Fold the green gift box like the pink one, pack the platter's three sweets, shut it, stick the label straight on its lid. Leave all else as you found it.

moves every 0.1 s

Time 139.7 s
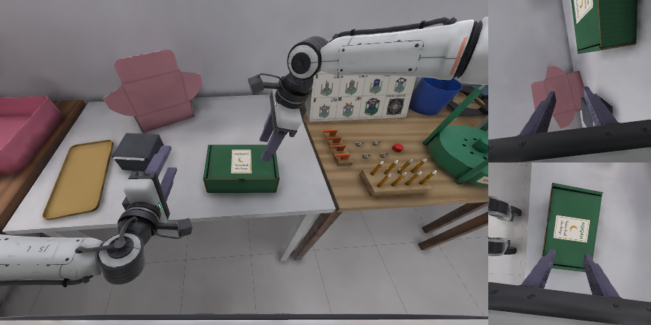C551 R513608349478597505501495600060e584521300 L449604338499524597500597476059e378566266 E500552

R548492508501499501500e535498485
R548492508501499501500e532500485
R545492507501500501500e528499485
R528496504
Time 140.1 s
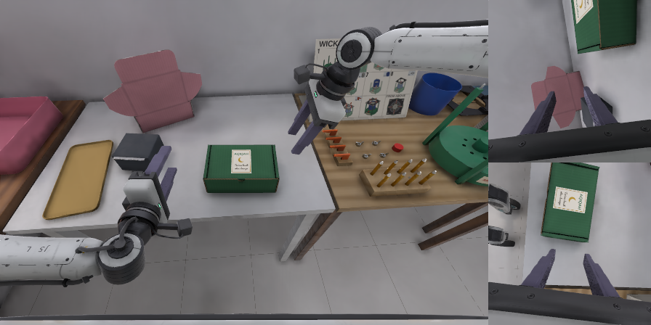C551 R536604353476597507500493600060e598521293 L449604338499524597500597476059e378566266 E500552

R509499501
hold
hold
hold
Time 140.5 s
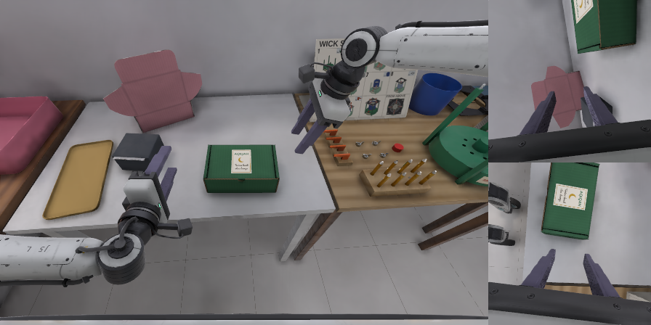C551 R537604353476597507500493600060e599521292 L449604338499524597500597476059e378566266 E500552

hold
hold
hold
hold
